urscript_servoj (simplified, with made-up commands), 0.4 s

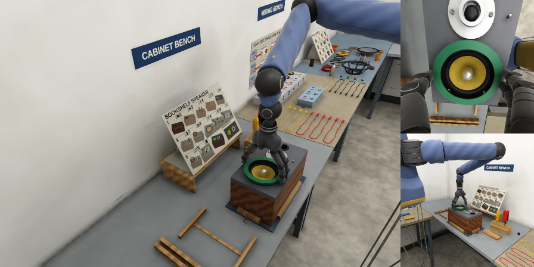R joints 97 35 -117 125 -68 -8 8, 582 -141 205, 1 1 -100, -98 21 0, 147, tips 0 -86 178, 15 84 178, -15 84 179. Torso joints 900. Base. Camera 437 629 890, 40 -73 -56, -90 -44 -6
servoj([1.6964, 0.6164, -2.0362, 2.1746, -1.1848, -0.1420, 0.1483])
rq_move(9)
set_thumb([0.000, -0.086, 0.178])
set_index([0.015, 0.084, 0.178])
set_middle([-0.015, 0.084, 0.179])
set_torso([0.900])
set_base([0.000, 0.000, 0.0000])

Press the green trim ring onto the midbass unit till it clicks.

servoj([1.6842, 0.6151, -2.0397, 2.1655, -1.1794, -0.1529, 0.1402])
rq_move(34)
set_thumb([0.000, -0.059, 0.183])
set_index([0.015, 0.063, 0.183])
set_middle([-0.015, 0.062, 0.183])
set_base([0.000, 0.000, 0.0003])
